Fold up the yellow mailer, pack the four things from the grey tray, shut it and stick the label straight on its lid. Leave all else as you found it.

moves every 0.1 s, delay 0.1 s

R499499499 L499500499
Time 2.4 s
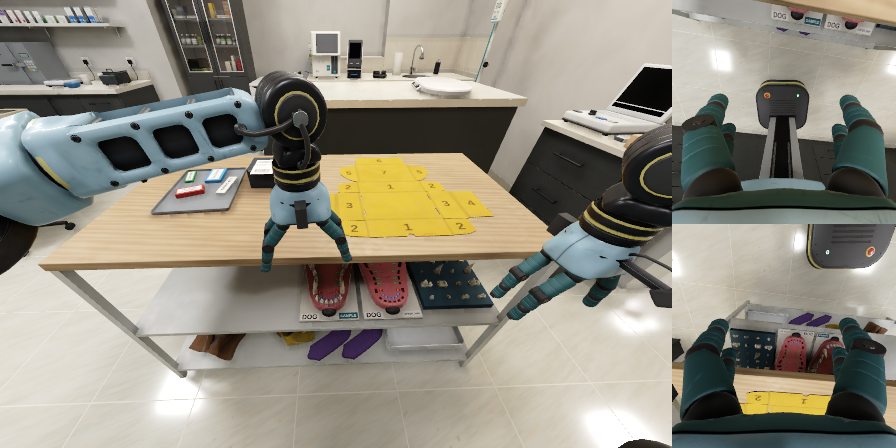C540 R577579297500600500401500485112t519434631i519566631m481566631r481434631e620558244 L483570314500600500599500515112t519566631i519434631m481434631r481566631e416527279 E491539

R499498499 L499498499
R499494499e500494500 L499494499e501495500
R499488499e500488500 L499488499e501488500
R499480499e500481500 L499481498e500481500
R499474499e500476501 L499474498e501476501
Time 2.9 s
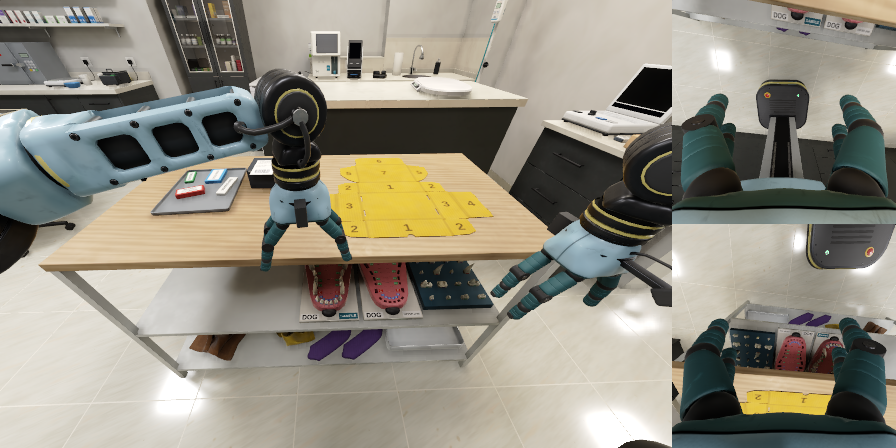C540 R577578297500600500401500485112t519434631i519566631m481566631r481434631e620557244 L483570314500600500599500515112t519566631i519434631m481434631r481566631e416526279 E491539

R499468499e500472502 L499468499e501472500
R499466499e500471503 L499466499e502471500
R499468498e500472502 L500468499e502472500
R500472498e500473500 L500473499e501474500
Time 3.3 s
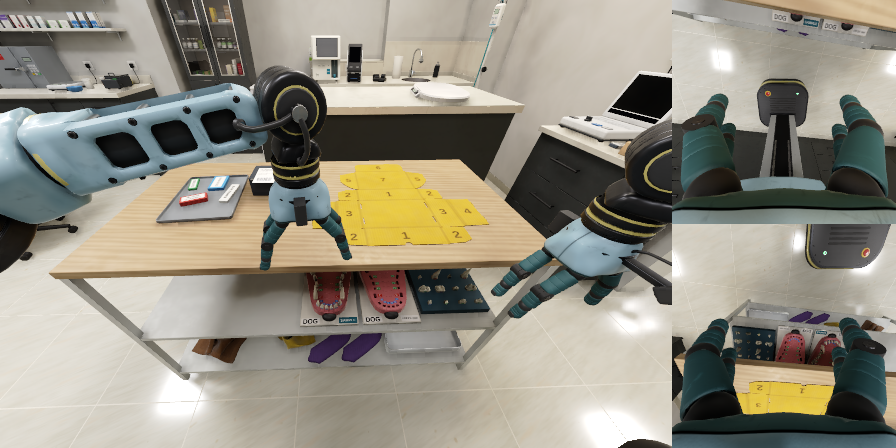C540 R577577297500600500401500485112t519434631i519566631m481566631r481434631e620557245 L483569314500600500599500515112t519566631i519434631m481434631r481566631e416526279 E491539

R500473499e500474500 L500474499e501474500
R499475499e500474500 L499475499e500475500
R499475499e500475500 L499474498e500475500
R499475499e500475500 L499475498e500476501
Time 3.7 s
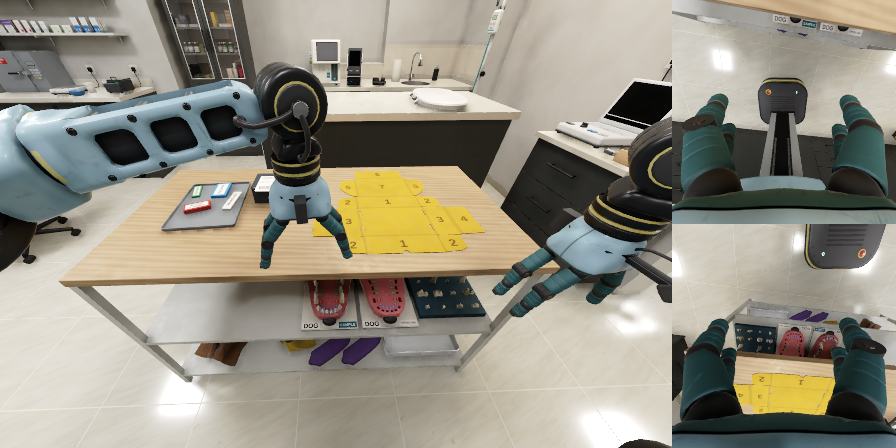C540 R577577297500600500401500485112t519434631i519566631m481566631r481434631e620557245 L483568314500600500599500515112t519566631i519434631m481434631r481566631e416526279 E491539

R499473499e500474500 L499474498e500474501
R499472499e500472500 L499473499e500473501
R499470498e500471500 L499470499e501471500
R499472498e500472500 L499472499e501472500
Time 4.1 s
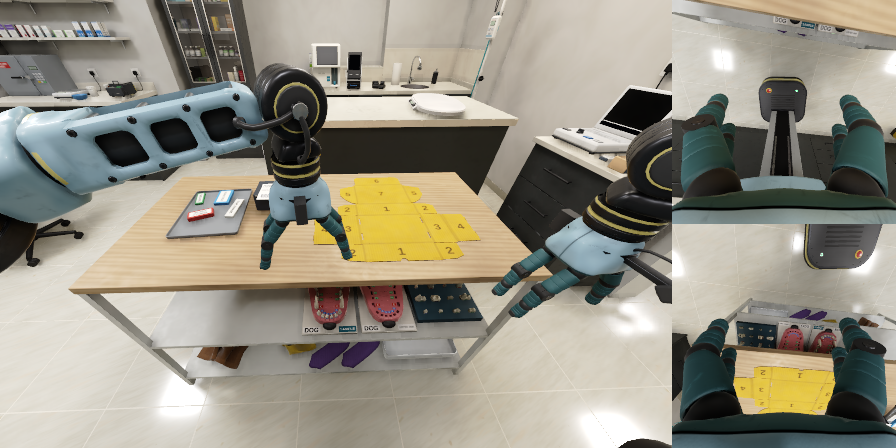C540 R577577297500600500401500485112t519434631i519566631m481566631r481434631e620557245 L483569313500600500599500515112t519566631i519434631m481434631r481566631e416526279 E491539

R499472498e500473500 L499473499e501473500
R499473499e500473501 L499473499e500474500
R499473499e500473500 L499473499e500474501
R499472499e500472500 L499472498e500473501
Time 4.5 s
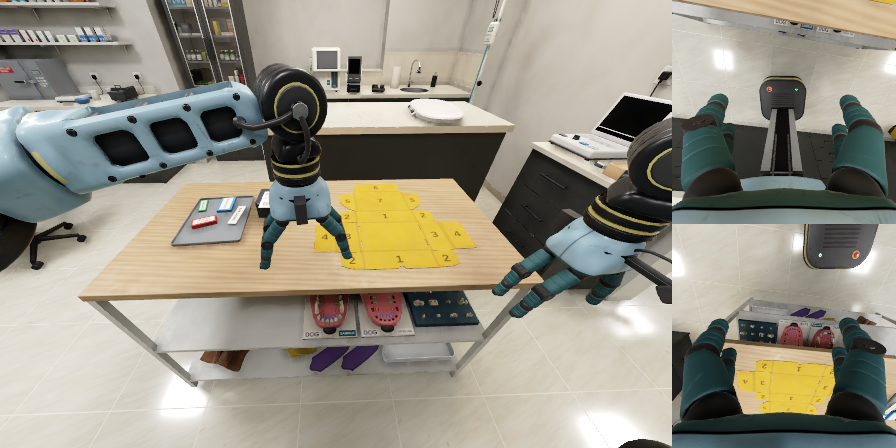C540 R577577297500600500401500485112t519434631i519566631m481566631r481434631e620557245 L483569314500600500599500515112t519566631i519434631m481434631r481566631e416526279 E491539

R499471499e500471500 L499471498e500472501
R499472499e500471499 L499473498e500472500
R499477499e500473498 L499477499e500474501
R499483498e500480498 L499484499e500480501
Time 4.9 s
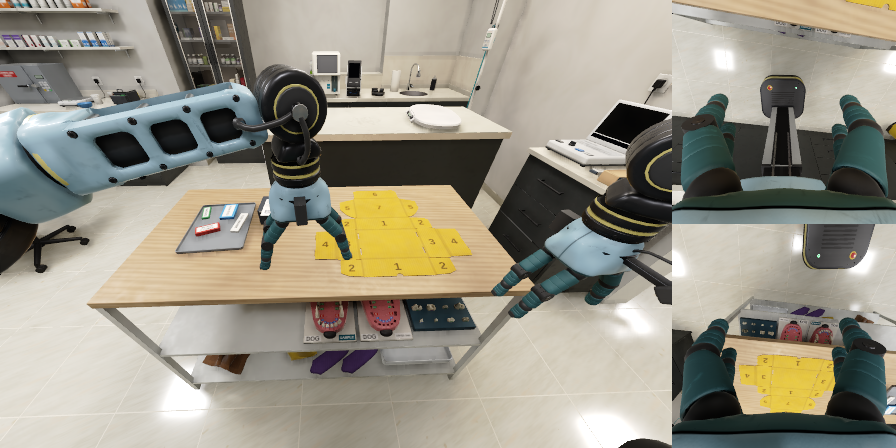C540 R577577297500600500401500485112t519434631i519566631m481566631r481434631e620557244 L483569313500600500599500515112t519566631i519434631m481434631r481566631e416526279 E491539

Re500488499 L499490499
hold
R499498499
hold
